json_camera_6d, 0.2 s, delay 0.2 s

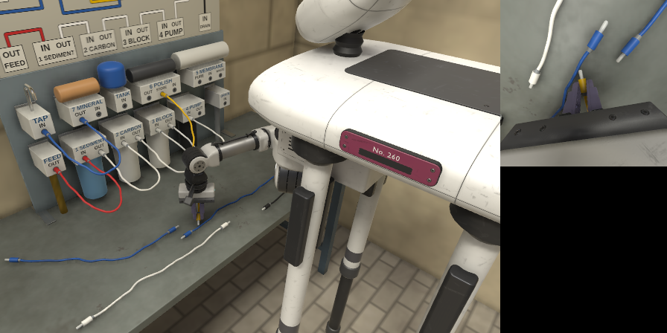R -172 162 1245, -3 81 58, -100 2 -8, 13. Base. Camera 855, 3 -83 -55
{"arm": {"position": [-0.172, 0.162, 1.245], "rotation": [0.078, 0.582, -0.809, -0.996, 0.019, -0.082], "gripper": 0.013}, "base": [0.000, 0.000, 0.000]}

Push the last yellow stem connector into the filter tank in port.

{"arm": {"position": [-0.185, 0.091, 1.217], "rotation": [-0.169, 0.527, -0.833, -0.985, -0.116, 0.127], "gripper": 0.000}, "base": [0.000, 0.000, 0.000]}
